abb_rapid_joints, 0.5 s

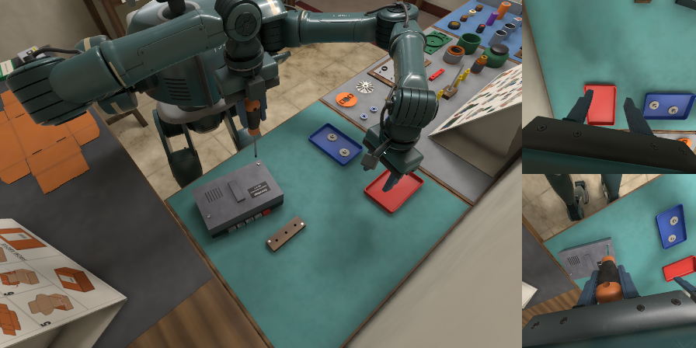R joints 122 6 -84 95 -61 95 -92, 331 59 236, 6 2 -100, -6 100 1, 32. L joints 105 50 -98 88 -81 94 -48, 508 286 111, 0 0 -100, -100 -8 0, 55. Torso joints 265. Base. Camera 756 -77 676, -53 18 -83, 39 92 -5
T_ROB_R: MoveAbsJ [121.6,6.2,-84.0,95.2,-61.2,94.8,-91.7], vmax, fine, tool0;
T_ROB_R: g_MoveTo 31.6;
T_ROB_L: MoveAbsJ [105.0,49.7,-97.6,87.6,-80.7,94.4,-47.6], vmax, fine, tool0;
T_ROB_L: g_MoveTo 55.5;
Set_torso [264.8];
Set_base [0.0,0.0,0.0];

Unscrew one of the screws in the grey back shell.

T_ROB_R: MoveAbsJ [130.4,2.2,-94.8,89.3,-49.7,93.4,-35.5], vmax, fine, tool0;
T_ROB_R: g_MoveTo 0.4;
Set_base [-0.2,0.0,0.0];
